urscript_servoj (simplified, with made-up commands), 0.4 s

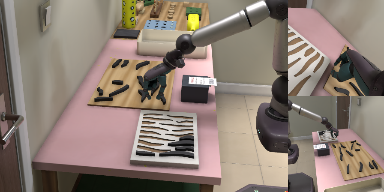R joints -30 17 -27 102 20 27 -17, 569 84 71, 0 0 -100, 99 15 0, 8, tips 15 30 123, 16 63 125, 6 44 73, -10 40 65, -21 39 59. Torso joints 468. Base. Camera 428 1575 774, 11 -90 -42, -99 -13 2
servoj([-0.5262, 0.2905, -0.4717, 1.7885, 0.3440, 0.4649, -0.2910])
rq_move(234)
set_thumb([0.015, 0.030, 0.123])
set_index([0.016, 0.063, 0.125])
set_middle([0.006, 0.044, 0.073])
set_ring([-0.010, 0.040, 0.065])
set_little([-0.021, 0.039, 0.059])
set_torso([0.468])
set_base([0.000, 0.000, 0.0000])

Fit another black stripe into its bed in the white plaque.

servoj([-0.1935, 0.4137, -0.3690, 1.6582, 0.5508, 0.5109, -0.5944])
rq_move(223)
set_thumb([0.015, 0.027, 0.124])
set_index([0.016, 0.066, 0.126])
set_middle([0.006, 0.044, 0.074])
set_ring([-0.010, 0.040, 0.066])
set_little([-0.021, 0.039, 0.060])
